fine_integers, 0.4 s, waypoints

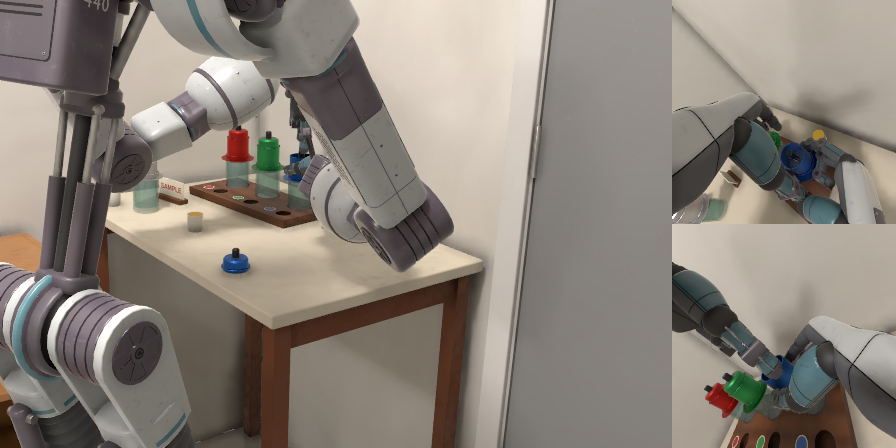R 797 211 112, 33 91 -25, 94 -34 0, 30, tips 22 22 153, 23 89 155, 9 56 79. L 794 216 178, 0 0 -100, -80 -60 0, 71, tips 21 5 154, 22 -119 155, 8 -54 93. Base. Camera -803 -813 581, 82 48 -30, 51 -86 4
79704,21113,11239,-16806,-11699,-12965,2993,2204,2213,15299,2274,8939,15481,853,5553,7906,79447,21564,17846,28040,-14107,45,7113,2148,462,15353,2177,-11943,15459,823,-5439,9333,0,0,0

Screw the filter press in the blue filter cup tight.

79735,21060,11042,-16822,-11707,-12960,1480,2074,3721,15037,2389,7512,15149,856,5477,7964,79550,21811,19096,25953,-14728,2381,4651,2151,-1312,15364,2184,-10033,15481,807,-5449,9293,-5,-12,0
